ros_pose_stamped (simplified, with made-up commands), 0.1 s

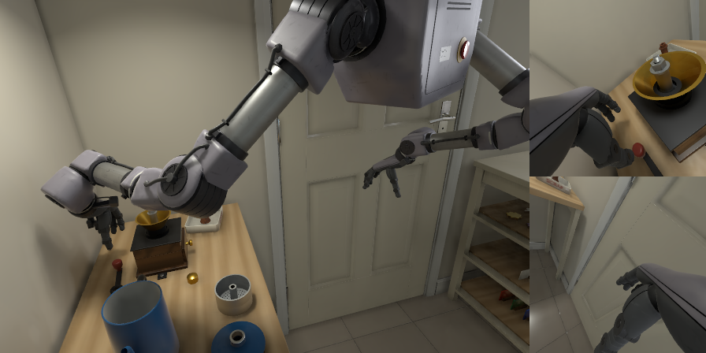R 147 -263 850, 0 0 -100, 100 0 0, 96, tips 15 -12 123, 26 105 124, 5 106 125, -16 106 122, -40 102 103. L 508 523 906, 1 0 -100, -83 56 0, 64, tips 15 -10 125, 25 -95 126, 5 -84 125, -11 -40 66, -27 -37 60. Base. Camera -295 679 1360, 68 -61 -41, -69 -72 -7
right_pose: {position: {x: 0.1465, y: -0.2628, z: 0.8503}, orientation: {x: 0.707, y: 0.707, z: 0.000, w: 0.000}}
right_gripper: {position: 0.0960}
right_thumb: {thumb_x: 0.0150, thumb_y: -0.0120, thumb_z: 0.1231}
right_index: {index_x: 0.0259, index_y: 0.1054, index_z: 0.1244}
right_middle: {middle_x: 0.0050, middle_y: 0.1063, middle_z: 0.1253}
right_ring: {ring_x: -0.0161, ring_y: 0.1062, ring_z: 0.1217}
right_little: {little_x: -0.0397, little_y: 0.1020, little_z: 0.1032}
left_pose: {position: {x: 0.5075, y: 0.5230, z: 0.9065}, orientation: {x: -0.469, y: 0.883, z: 0.000, w: 0.003}}
left_gripper: {position: 0.0641}
left_thumb: {thumb_x: 0.0151, thumb_y: -0.0104, thumb_z: 0.1246}
left_index: {index_x: 0.0249, index_y: -0.0951, index_z: 0.1257}
left_middle: {middle_x: 0.0050, middle_y: -0.0839, middle_z: 0.1254}
left_ring: {ring_x: -0.0113, ring_y: -0.0399, ring_z: 0.0664}
left_little: {little_x: -0.0270, little_y: -0.0374, little_z: 0.0601}
base: {forward: 0.0000, left: 0.0000, turn_left: 0.000}

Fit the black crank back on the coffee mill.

right_pose: {position: {x: 0.1467, y: -0.2630, z: 0.8503}, orientation: {x: 0.707, y: 0.707, z: 0.000, w: 0.000}}
left_pose: {position: {x: 0.5018, y: 0.5357, z: 0.8755}, orientation: {x: -0.465, y: 0.885, z: 0.000, w: 0.003}}
left_gripper: {position: 0.0600}
left_thumb: {thumb_x: 0.0154, thumb_y: -0.0095, thumb_z: 0.1243}
left_index: {index_x: 0.0239, index_y: -0.0851, index_z: 0.1257}
left_middle: {middle_x: 0.0050, middle_y: -0.0837, middle_z: 0.1254}
left_ring: {ring_x: -0.0113, ring_y: -0.0405, ring_z: 0.0661}
left_little: {little_x: -0.0270, little_y: -0.0374, little_z: 0.0604}
